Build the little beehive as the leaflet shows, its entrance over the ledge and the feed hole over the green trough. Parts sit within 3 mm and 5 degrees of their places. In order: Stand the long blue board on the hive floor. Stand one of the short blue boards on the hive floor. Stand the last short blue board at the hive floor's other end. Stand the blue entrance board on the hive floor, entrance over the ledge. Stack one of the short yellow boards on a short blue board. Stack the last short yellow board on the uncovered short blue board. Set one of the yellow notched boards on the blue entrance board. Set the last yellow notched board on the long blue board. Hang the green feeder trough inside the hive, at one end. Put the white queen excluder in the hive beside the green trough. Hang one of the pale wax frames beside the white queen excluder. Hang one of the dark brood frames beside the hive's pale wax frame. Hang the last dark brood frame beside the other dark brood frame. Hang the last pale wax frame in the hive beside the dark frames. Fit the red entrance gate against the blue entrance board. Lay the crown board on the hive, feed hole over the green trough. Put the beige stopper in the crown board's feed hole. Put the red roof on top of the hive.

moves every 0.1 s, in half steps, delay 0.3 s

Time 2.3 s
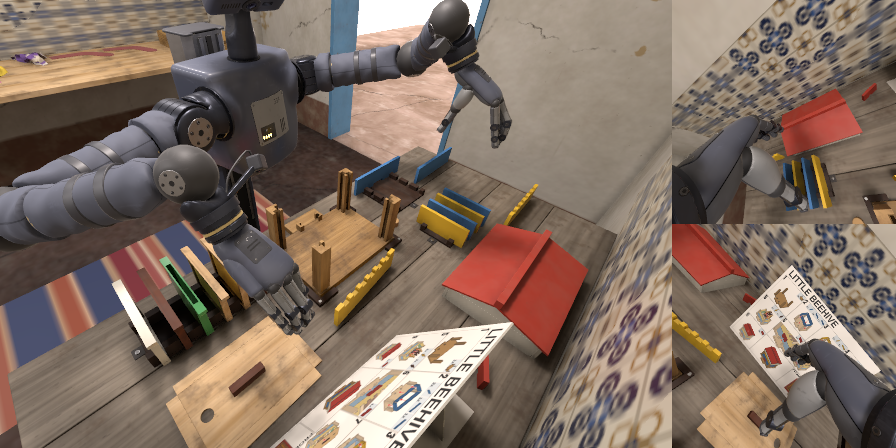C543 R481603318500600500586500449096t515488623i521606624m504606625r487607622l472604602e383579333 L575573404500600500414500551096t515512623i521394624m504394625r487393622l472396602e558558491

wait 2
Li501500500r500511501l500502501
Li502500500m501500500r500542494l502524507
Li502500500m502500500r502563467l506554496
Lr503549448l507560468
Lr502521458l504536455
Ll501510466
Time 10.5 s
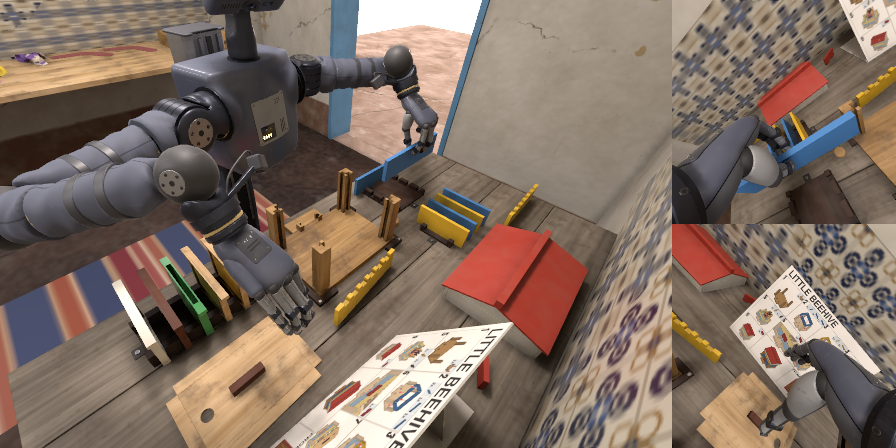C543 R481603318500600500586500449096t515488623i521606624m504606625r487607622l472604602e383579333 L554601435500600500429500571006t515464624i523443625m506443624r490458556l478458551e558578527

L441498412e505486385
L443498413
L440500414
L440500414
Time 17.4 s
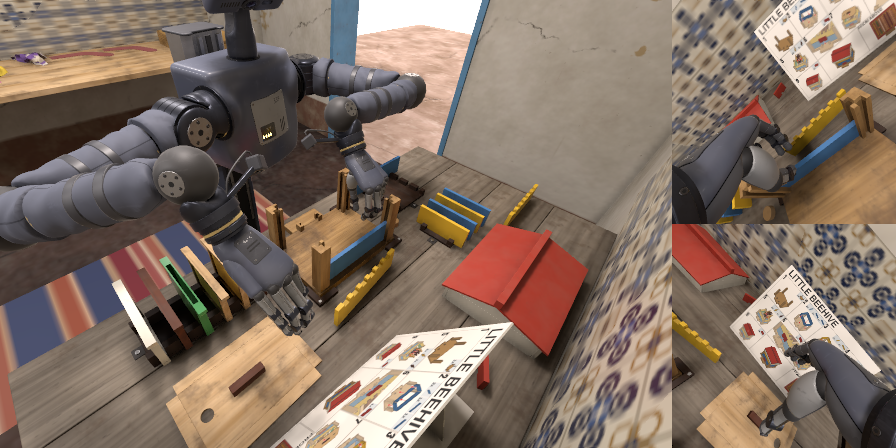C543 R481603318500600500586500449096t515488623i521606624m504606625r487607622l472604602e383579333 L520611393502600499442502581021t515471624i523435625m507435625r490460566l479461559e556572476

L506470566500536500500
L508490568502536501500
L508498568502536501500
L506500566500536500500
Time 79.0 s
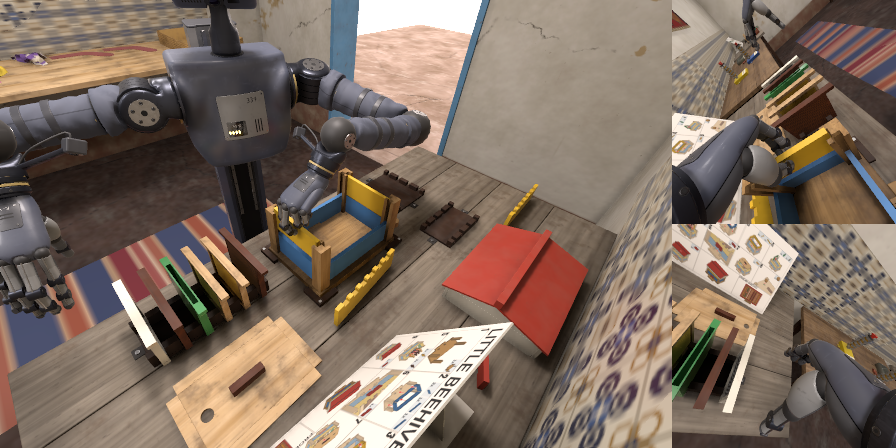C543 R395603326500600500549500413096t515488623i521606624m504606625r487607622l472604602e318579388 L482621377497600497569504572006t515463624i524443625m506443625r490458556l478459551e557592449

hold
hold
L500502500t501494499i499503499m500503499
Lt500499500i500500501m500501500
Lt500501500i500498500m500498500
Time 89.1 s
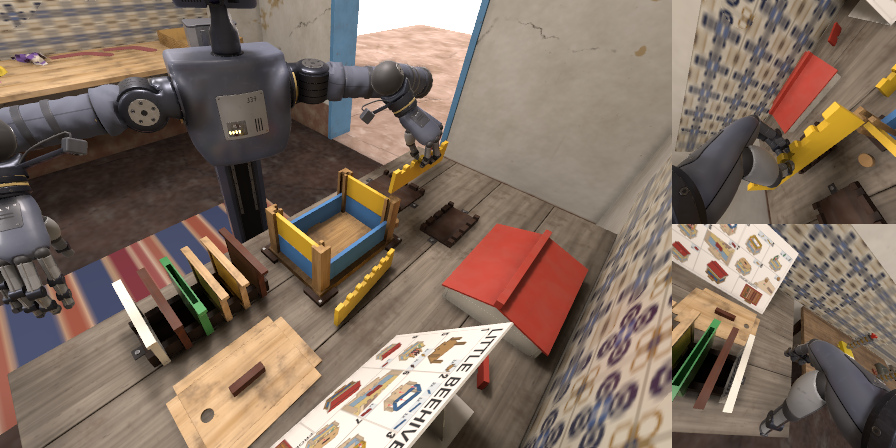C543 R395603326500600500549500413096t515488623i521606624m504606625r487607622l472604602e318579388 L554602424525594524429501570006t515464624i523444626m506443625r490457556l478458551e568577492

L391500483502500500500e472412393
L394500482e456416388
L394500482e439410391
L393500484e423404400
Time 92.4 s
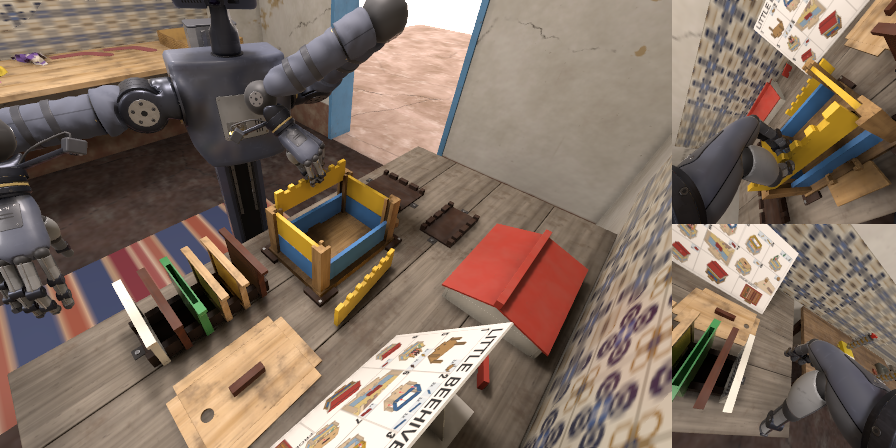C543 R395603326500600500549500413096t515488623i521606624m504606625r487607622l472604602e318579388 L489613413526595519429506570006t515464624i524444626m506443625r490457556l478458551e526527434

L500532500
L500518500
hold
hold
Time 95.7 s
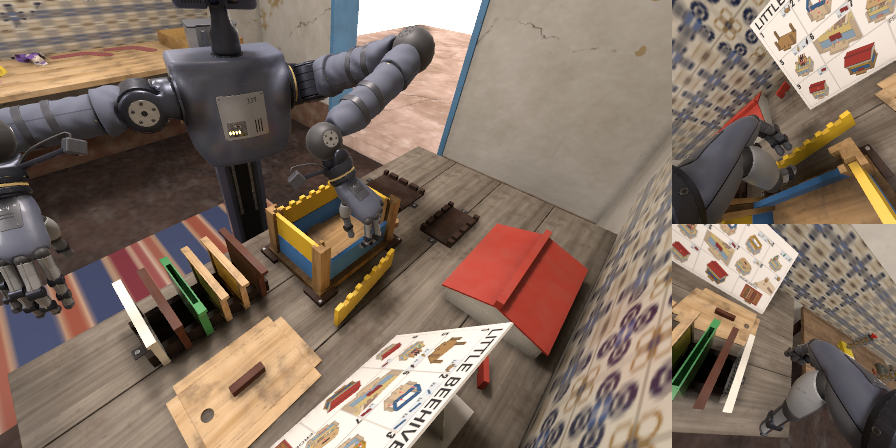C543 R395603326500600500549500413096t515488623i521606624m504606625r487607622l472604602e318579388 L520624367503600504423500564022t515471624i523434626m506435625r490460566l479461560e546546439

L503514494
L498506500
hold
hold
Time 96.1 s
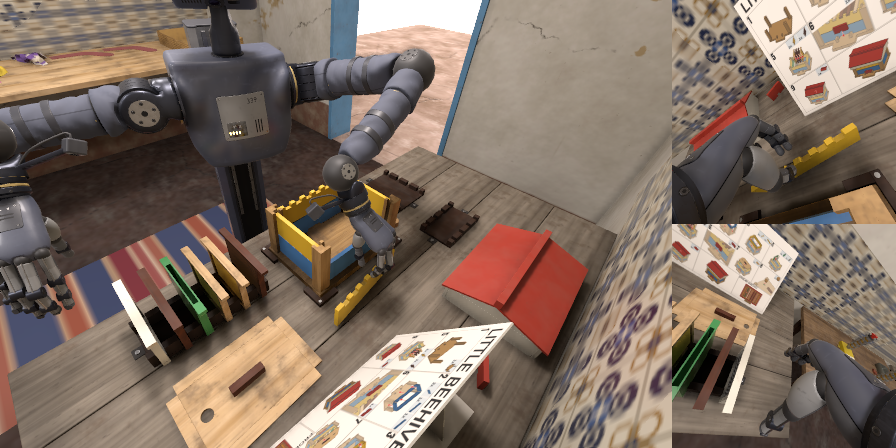C543 R395603326500600500549500413096t515488623i521606624m504606625r487607622l472604602e318579388 L524634360500600500422500563022t515471624i523434626m506435625r490460566l479461560e547553437

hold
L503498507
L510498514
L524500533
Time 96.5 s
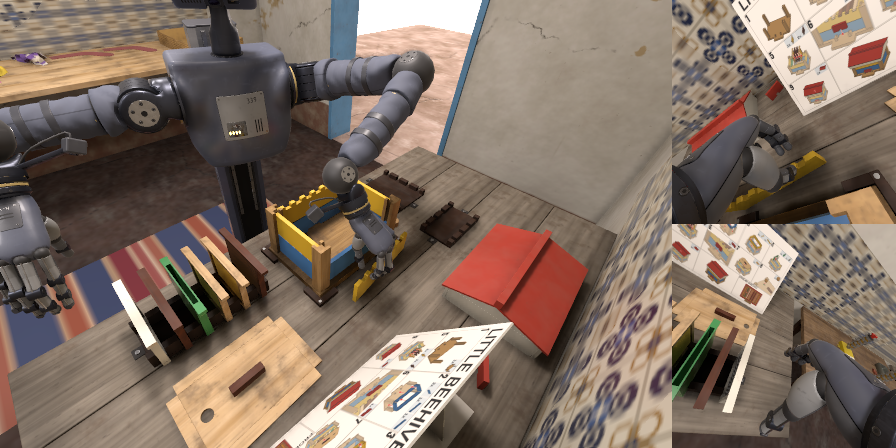C543 R395603326500600500549500413096t515488623i521606624m504606625r487607622l472604602e318579388 L524634360500600500422500563022t515471624i523434626m506435625r490460566l479461560e547553437

L537500552e531490549
L543500561e534490557
L540500556
L527500540
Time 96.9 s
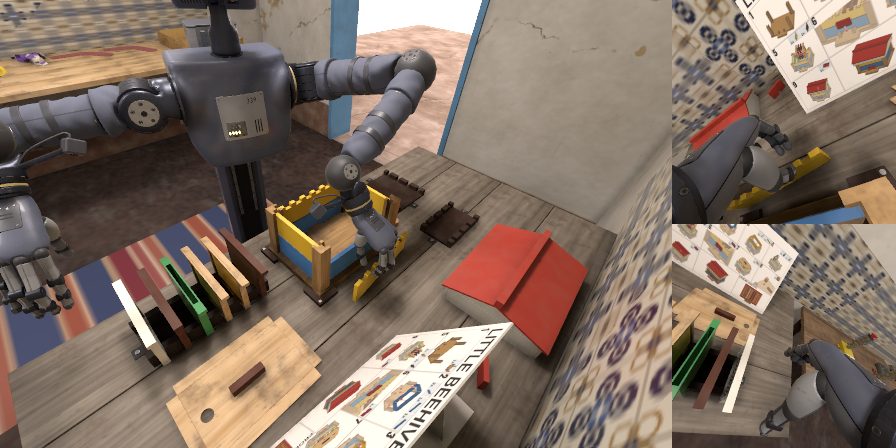C543 R395603326500600500549500413096t515488623i521606624m504606625r487607622l472604602e318579388 L528634365500600500422500563022t515471624i523434626m506435625r490460566l479461560e551552443

L514500521e514510523
Le508510510
hold
hold
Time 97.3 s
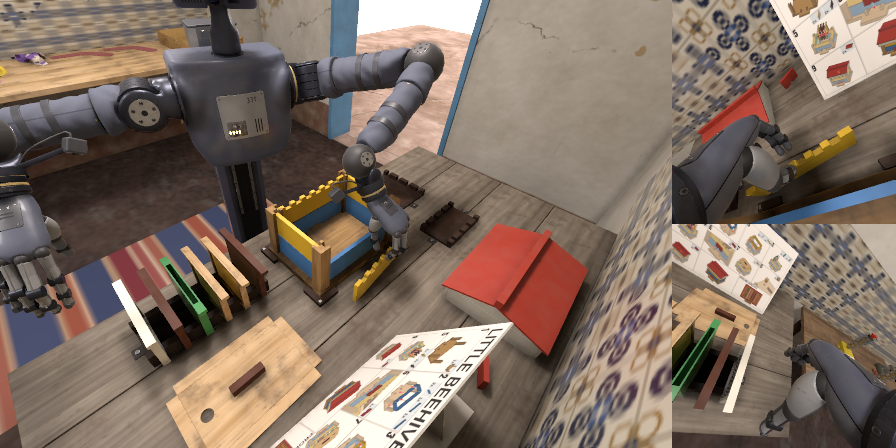C543 R395602326500600500549500413096t515488623i521606624m504606625r487607622l472604602e318579388 L535634376500600499422501563022t515471624i523434626m506435625r490460566l479461560e557552453

L500500500500498500500
hold
hold
L500504500
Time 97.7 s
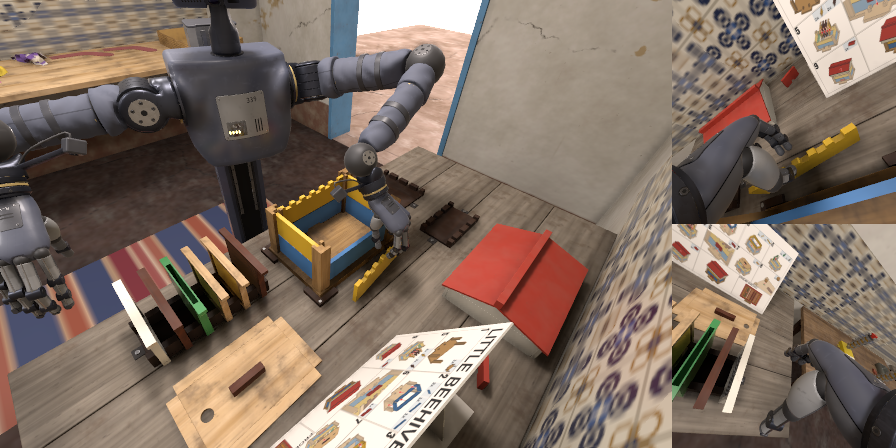C543 R395603326500600500549500413096t515488623i521606624m504606625r487607622l472604602e318579388 L535634376500600500422500563022t515471624i523434626m506435625r490460566l479461560e557553453

L500508500
L500520500
L500532500
L500540502
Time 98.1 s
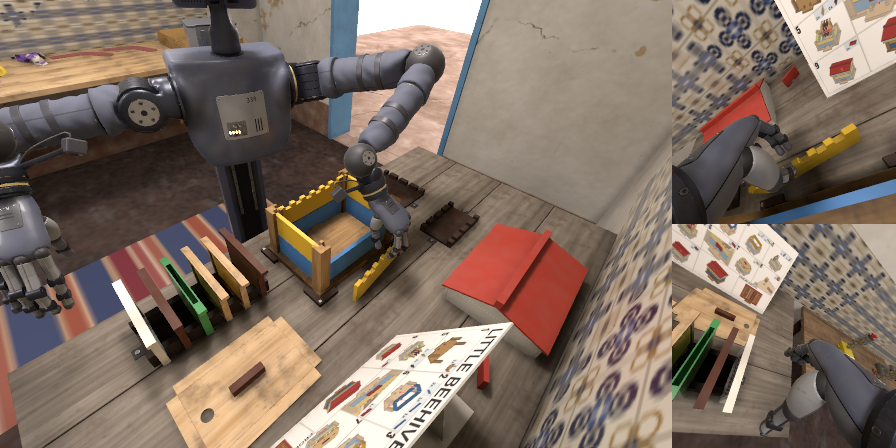C543 R395603326500600500549500413096t515488623i521606624m504606625r487607622l472604602e318579388 L535635376500600500422500562022t515471624i523434626m506435625r490460566l479461560e557553453

L502536500
L502526500e506530499
L500512500e507528503
L500504502
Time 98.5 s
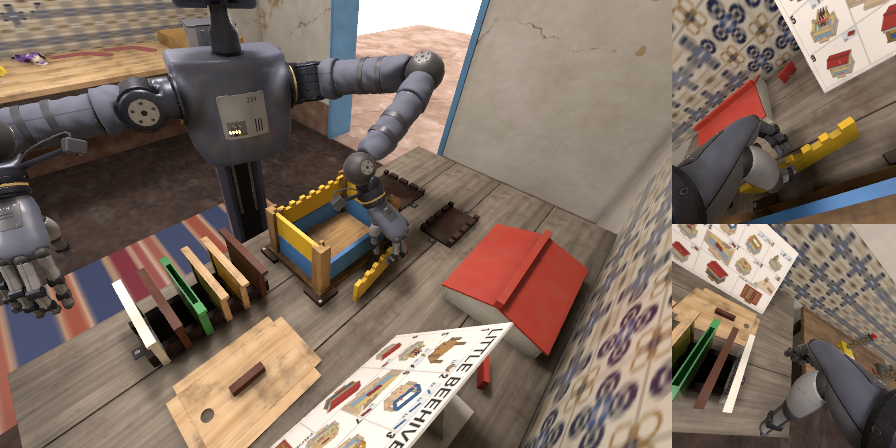C543 R395603326500600500549500413096t515488623i521606624m504606625r487607622l472604602e318579388 L535642376500600500422500562022t515471624i523434626m506435625r490460566l479461560e558558451

hold
L500500500
Lt500497501i500505500m500503501
Lt500496501m500504501
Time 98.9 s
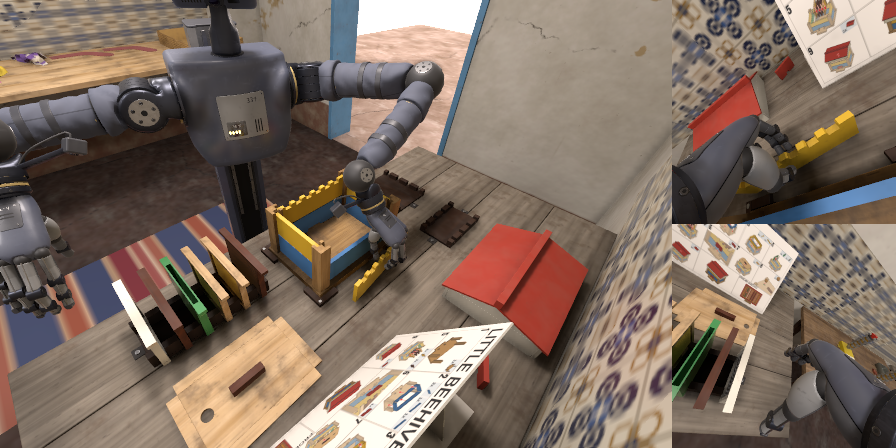C543 R395603326500600500549500413096t515488623i521606624m504606625r487607622l472604602e318579388 L536645376500600500422500562022t515471624i523434626m506435625r490460566l479461560e559561451

Lt500495500i500506500m500505500
Lt500493500i500506500m500506500
Lt500496499i500502499m500502499
Lt501492498i500504499m500504499r500499499l500500499
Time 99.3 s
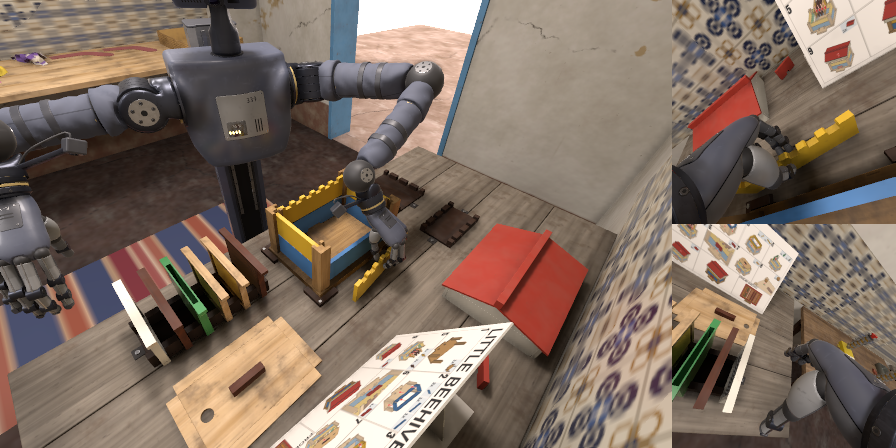C543 R395603326500600500549500413096t515488623i521606624m504606625r487607622l472604602e318579388 L536645376500600500422500562014t515468625i523440626m506439626r490460566l479461560e559561451

Lt501488496i499505498m500505498r500500497l501500497
Lt501487496i499506498m499506498
Li499507498m499506497r500500497l501499497
L500492500r500500497
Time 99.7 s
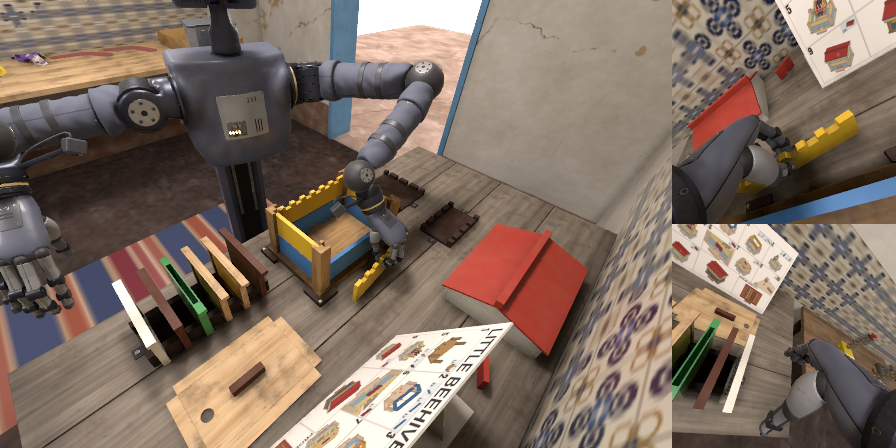C543 R395603326500600500549500413096t515488623i521606624m504606625r487607622l472604602e318579388 L536645376500600500422500562006t515464624i524442625m507442625r490460565l479461558e559561451

L500480500m500506497l500500498
L500452500r500500497l500500498
L500428502
L500412502r499499497l500499498e498454522
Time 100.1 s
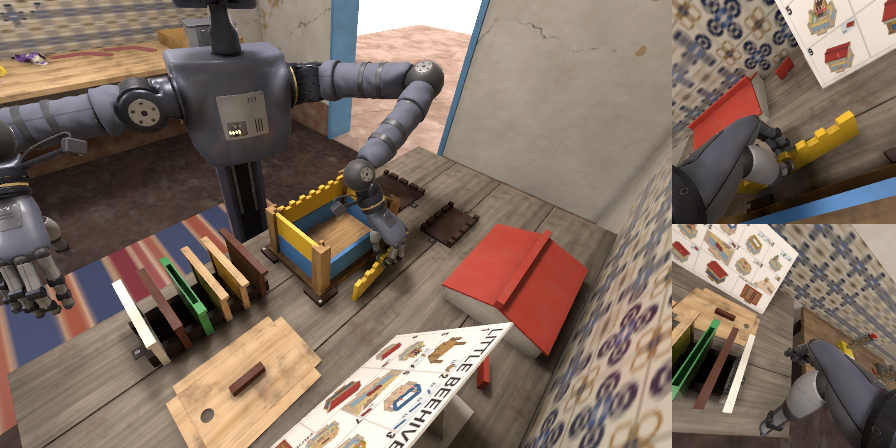C543 R395603326500600500549500413096t515488623i521606624m504606625r487607622l472604602e318579388 L536643376500600500422500562006t515463624i524443625m506443625r491460561l479460555e559561452

L498404502e494450521
L493402503500502500500e494452523
L487406506500504500500r500499499l500499498e492454523
L469412514502508500500
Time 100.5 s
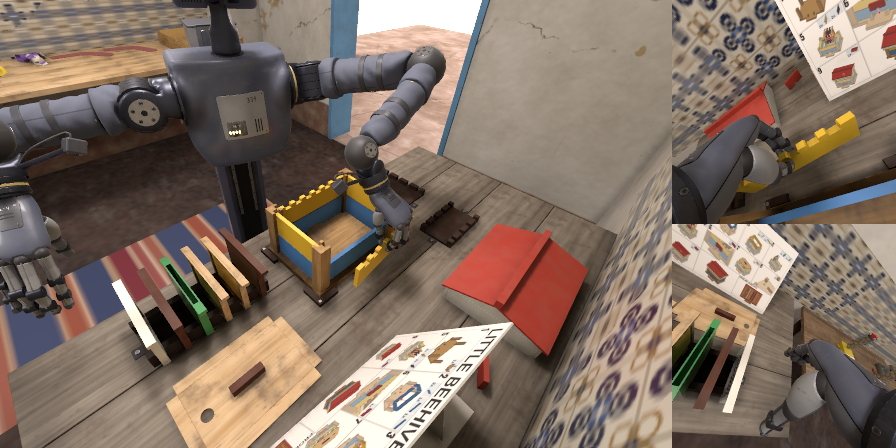C543 R395603326500600500549500413096t515488623i521606624m504606625r487607622l472604602e318579388 L535624376500600500422501562006t515463624i524443625m506443625r490459558l479459553e558551457

L451422521502510500500
L440434525500512500500r500499499
L440452527500514500500
L458486518
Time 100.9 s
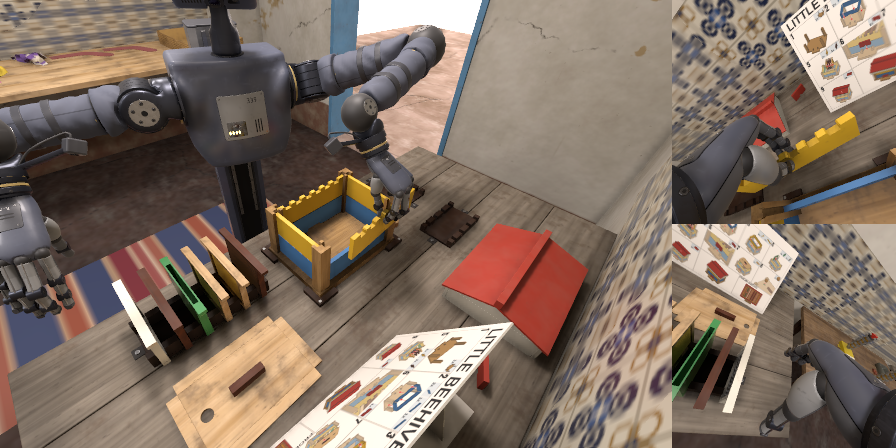C543 R395603326500600500549500413096t515488623i521606624m504606625r487607622l472604602e318579388 L529605379500600500425500566006t515463624i524443625m506443625r490459557l478459551e556542461

L480514508502504500500
L493518503
hold
L500500500500500502500
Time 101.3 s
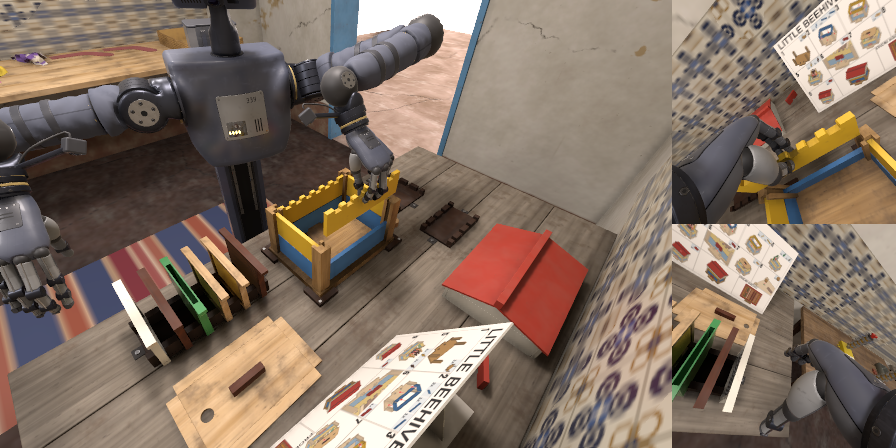C543 R395603326500600500549500413096t515488623i521606624m504606625r487607622l472604602e318579388 L519601383501600500430500571006t515463624i524443625m506443625r490458556l478458551e555539461

hold
hold
L500504500498500500500
L502508502496498499500
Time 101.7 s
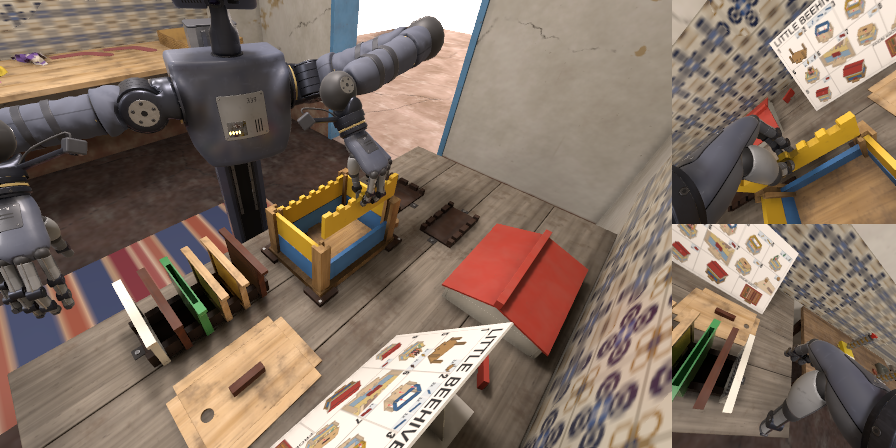C543 R395603326500600500549500413096t515488623i521606624m504606625r487607622l472604602e318579388 L519602383500600500430500571006t515463624i524443625m506443625r490458556l478458551e555540461

L502512502494496499500
L500514502494496499500
L500516502e502500500
L500516500
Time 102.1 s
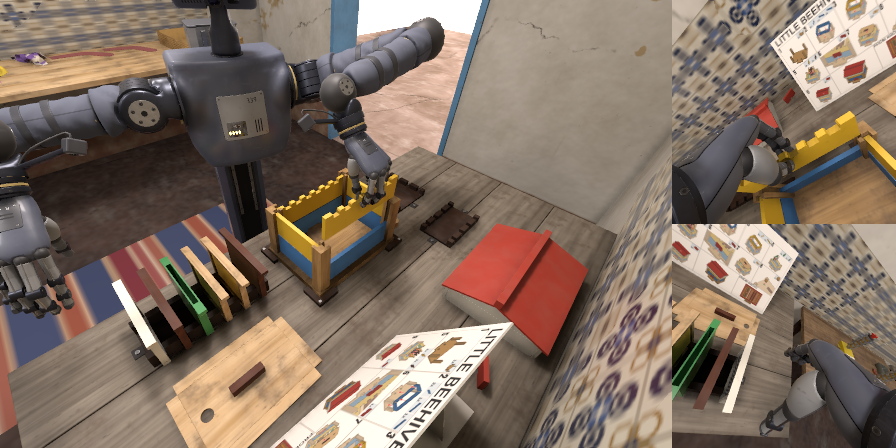C543 R395603326500600500549500413096t515488623i521606624m504606625r487607622l472604602e318579388 L519603383500600498429502570006t515463624i524443625m506443625r490458556l478458551e556541461

L500516500
L500520500
L502516500
L502512500
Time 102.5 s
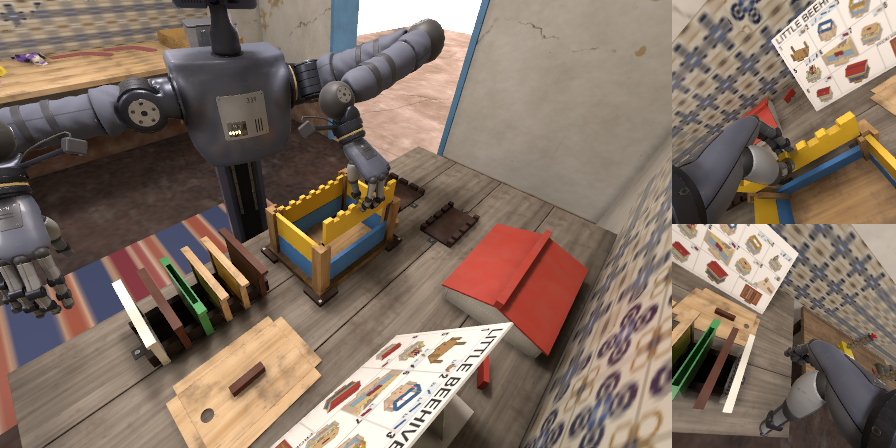C543 R395603326500600500549500413096t515488623i521606624m504606625r487607622l472604602e318579388 L519607384501600496428503570006t515463624i524443625m506443625r490458556l478458551e556542460

hold
hold
hold
L500506502
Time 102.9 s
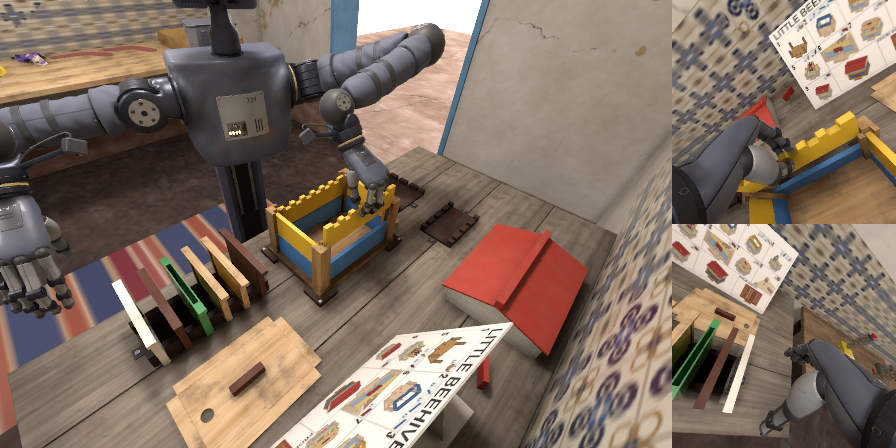C543 R395603326500600500549500413096t515488623i521606624m504606625r487607622l472604602e318579388 L520610383501600496428503570006t515463624i524443625m506443625r490458556l478458551e556543460

L500516500
L500532500
L498544500
L498550500e501518484
L500546500e501516486
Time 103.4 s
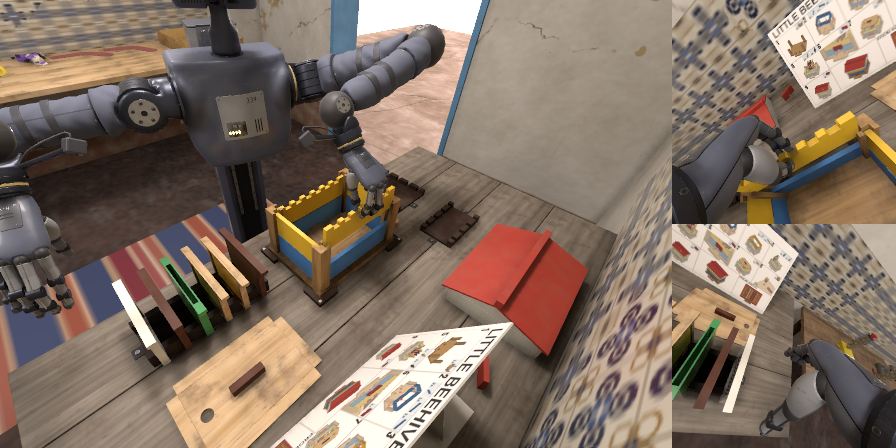C543 R395603326500600500549500413096t515488623i521606624m504606625r487607622l472604602e318579388 L520613383501600496428503570006t515463624i524443625m506443625r490458556l478458551e557545458

L500530502
L500518502
hold
hold
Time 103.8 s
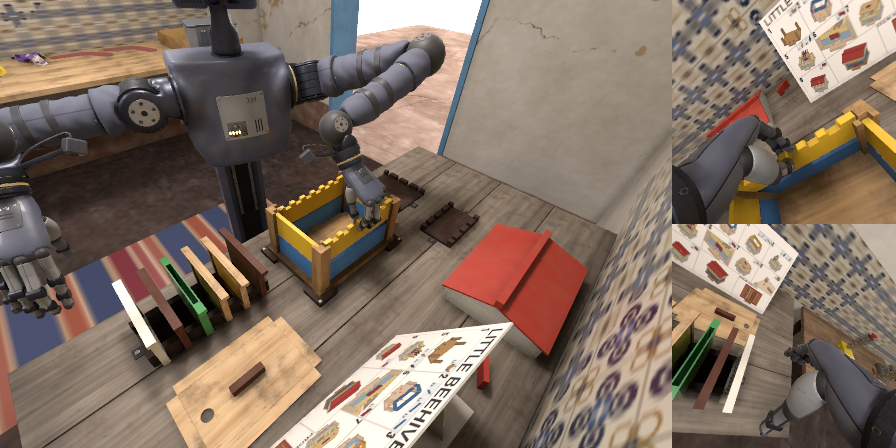C543 R395603326500600500549500413096t515488623i521606624m504606625r487607622l472604602e318579388 L519623383501600497428503570006t515463624i524443625m506443625r490458556l478458551e557549455

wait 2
Rr500499500 Lt502487495i498507497m500505498r500499499
Ri501500500m501500500r500480501l501492504
Ri502500500m502500500r501448487l503463506
Ri502500500r502438457l507439486
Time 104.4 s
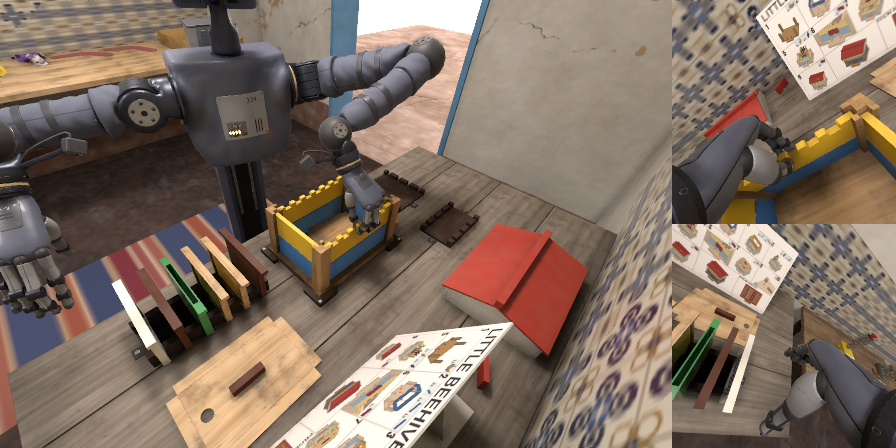C543 R395603326500600500549500413096t515488623i521606624m504606625r487606622l472604602e318579388 L519624384501600496428503570005t515463624i524443625m507443625r490458556l478458551e557549455

Rr502461448l506449460
Rr502488463l504476457
Rr501499488l500497472
Rr500500498l500500492
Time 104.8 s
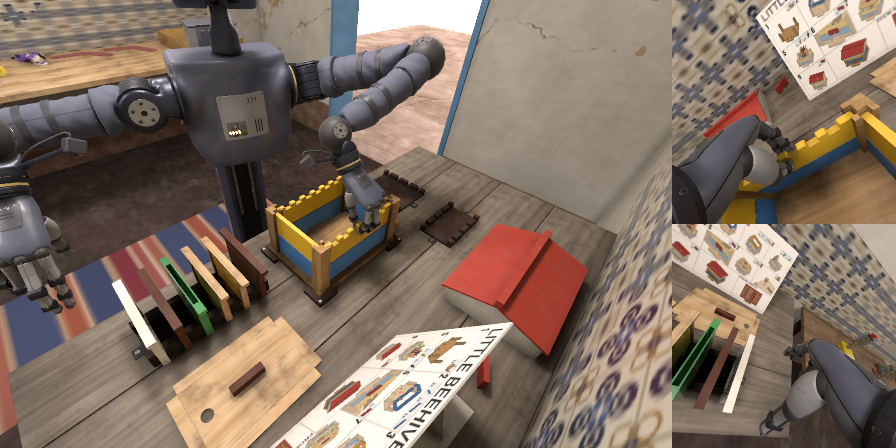C543 R395603326500600500549500413096t515488623i523606624m506606625r489540582l478542588e318579388 L519624384501600496428503570005t515463624i523443625m507443625r490457556l478458551e557549455

Rt500504501i500493501m500496500r500500497l500500496 L500500500t502491497i499505498m499504498
R502500502500496500500t500512501i500485501m500488500 Lt501497499i500502499m500501499
R506500503500492500500i501486500m500488500 L500498500t500501500i500499500m500499500
R511500504500482500500t500513500i501489500m500488500 L500490500t500502500i500498500m500498500
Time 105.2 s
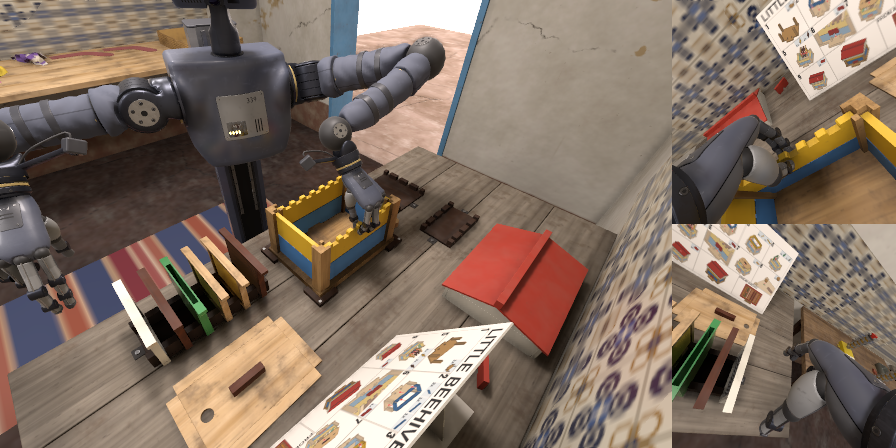C543 R395603326500600500549500413096t515489623i523603625m506605625r490540568l479539562e318579388 L519624384501600496428503570006t515463624i523443625m507443625r490457556l478458551e557549455

R517500509500472500500t500512500i500488500m500488500 L500476500t500503500i500497500m500497500
R520498512500466500500t500513500i500487500m500488500 L502448500t500504500i500496500m500496500
R522498512500464500500t500513500i500488500m501488500 L507422503500504500500t500505500i500494500m500495500r500502504l500501503e500464535
R522500512500464500500t500511500i500488500m501488500 L522408510500510500500t500504500m500496500r500501503e507464560
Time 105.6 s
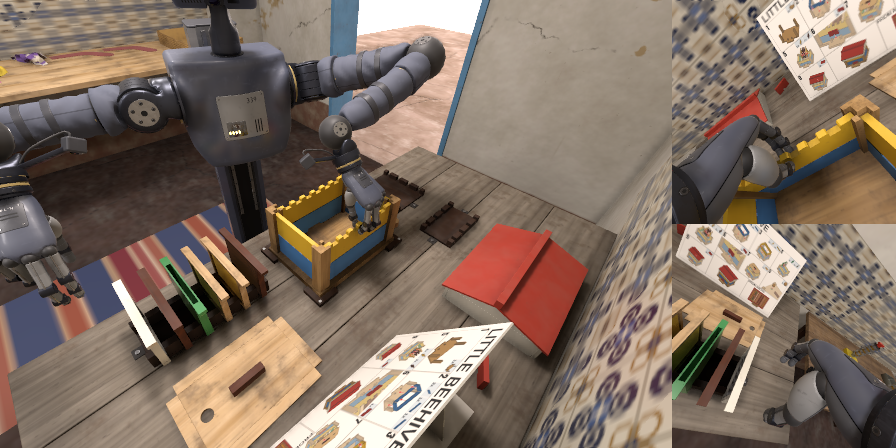C543 R397603327500600500560500420066t515505624i524585625m506589625r490540566l478539560e318578388 L519622383500600496428503570011t515466624i523441625m507440625r490457556l478458551e557548456

R522500512500464500500t500510500i500495500m500488500 L537406519502518500500r500502506l501502506e515478580
R524498513500464498500t500508500i500496500m500495500 L550410524502524500500l500501503e519494591
R524498511500464498500t500503500i500498500m500495500 L560416526500528500500e519506593
R522500510500464500500t500503500 L566426529502530500500r500500502l500500502
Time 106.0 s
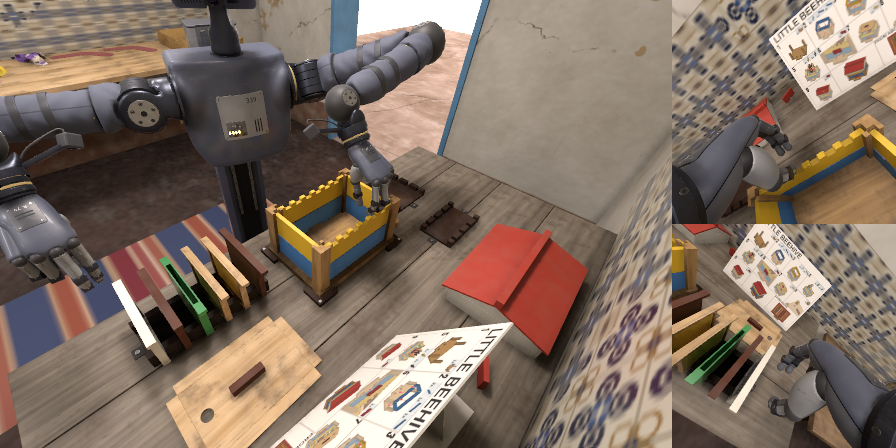C543 R402603330499600500580500440037t515520624i524570625m507573625r490540566l478539560e318568388 L524603386500600497434503575021t515471624i523435625m507435625r490459560l478460554e558542468

R522500510500464500500t500506499i499496499m500495499r500501499l500501499 L570438530502534500500r500500502
R522500510500464498500t500502500i500499500m500499500r500501500 L573460532502536500500r500500502
R522500512500464500500i500501500m500501500 L577484533502536498500r500500502l501500502
R522500512500464500500l501500501 L577496533500536498500r500500502
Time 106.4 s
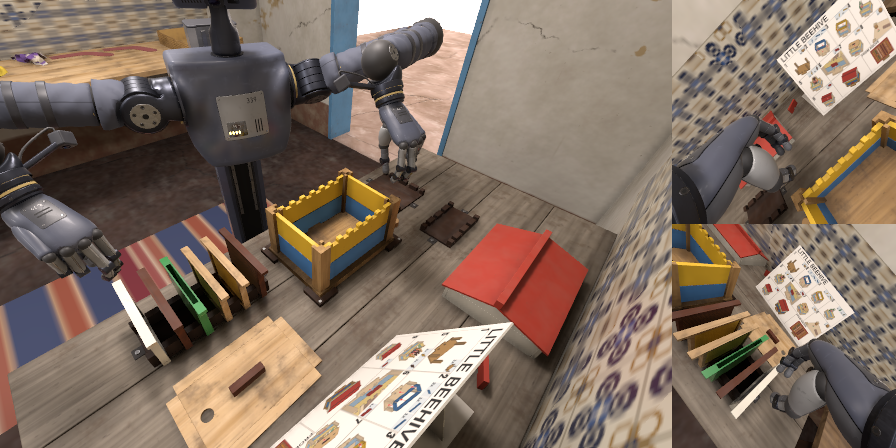C543 R407603332500600500593500464027t515526624i524568625m507568625r490540566l478539560e321558386 L538586392499600498453502588021t515471624i523435625m507435625r490460564l478461557e562546488

R522500510500464500500t500499500i500501500 L577500535500536498500
R522500510500462500500 L577500535502538498500e500528541
R520500512500462500500 L575502533502538498500
R520502512500464498500 L572500530500534498500
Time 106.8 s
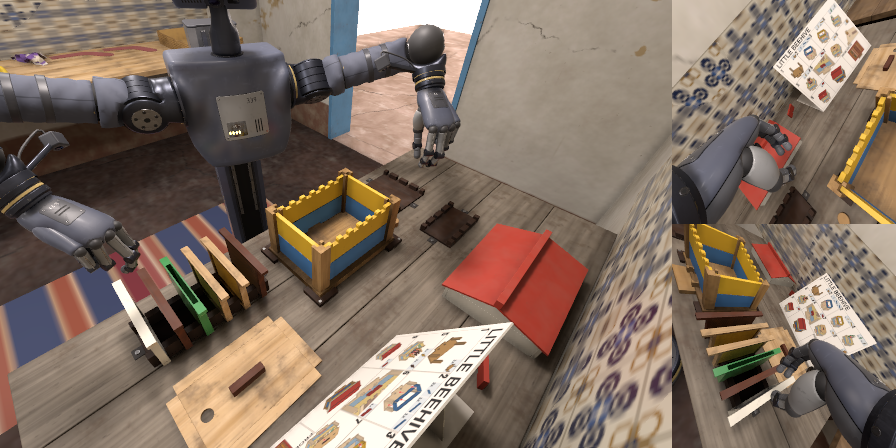C543 R412602335500600500600500491027t515526624i524568625m507568625r490541566l479539560e326552382 L555584399499600498478501598021t515471624i523435625m507435625r490460566l479461559e564556500

R522502510500464498500 L564500528500530498500
R522500510500464500500 L545500521500522498500
R522500512500464500500 L524500511500514498500
R520500510500464500500 L509500504
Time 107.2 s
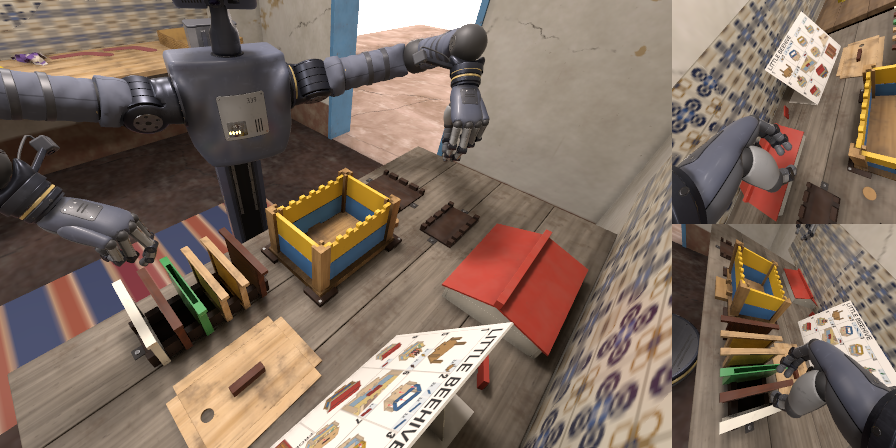C543 R417603337500600500598500520028t515525624i524568625m507569625r490541566l479539560e332549377 L571584406499600499504501600021t515471624i523435625m507435625r490460566l479461559e564560505

R520502510500464500500
R522514512500464500500
R522532512500464500500
R520558510500468500500
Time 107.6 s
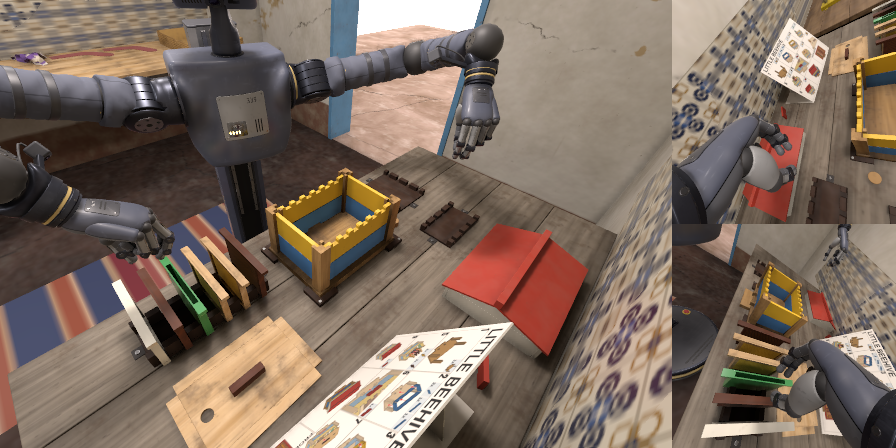C543 R422603340500600500588500547028t515525624i524568625m507569625r490541566l479539560e340546371 L574584408500600499510501599021t515471624i523435625m507435625r490460566l479461559e565561505

R517576507500472500500
R509564506500482500500
R504538503500492500500
R502516502
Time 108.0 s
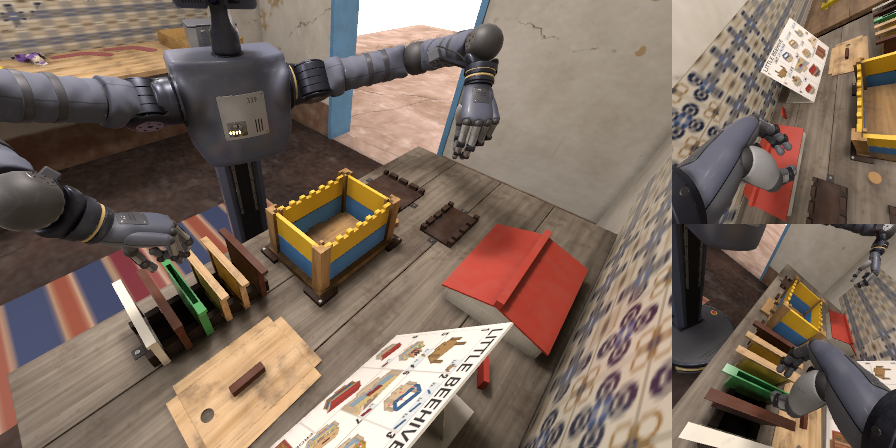C543 R427615342500600500574500567028t515525624i524568625m507569625r490541566l479539560e348548365 L574584408500600499510500599021t515471624i523435625m507435625r490460566l479461559e565561505

hold
hold
hold
R498506500
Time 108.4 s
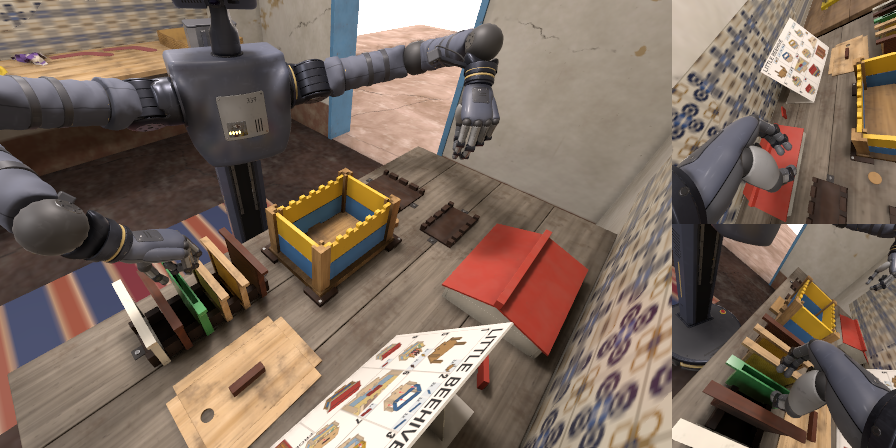C543 R427620342500600500572500570028t515525624i524568625m507569625r490541566l479539560e350549363 L574584408500600499510500599021t515471624i523435625m507435625r490460566l479461559e565561505

R500512500
R500526500
R500534498
R500528498
R502518500
